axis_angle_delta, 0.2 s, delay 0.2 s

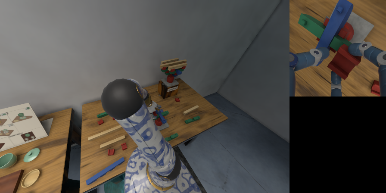R 379 -134 188, -2 -41 -91, 2 91 -41, 39, tips 0 -23 144, 26 12 146, -27 12 146. Base. Head -24 45. Camera 14 118 803, 65 -29 -70, -41 -91 0

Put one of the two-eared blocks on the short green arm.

position: -0.1 0.1 -0.5; rotation: 0.97 0.24 -0.01 1.0; gripper: 2.4; thumb: 0.0 0.0 0.0; index: -0.9 -0.2 -0.2; middle: 0.9 -0.2 -0.2
base: 0.0 0.0 0.0
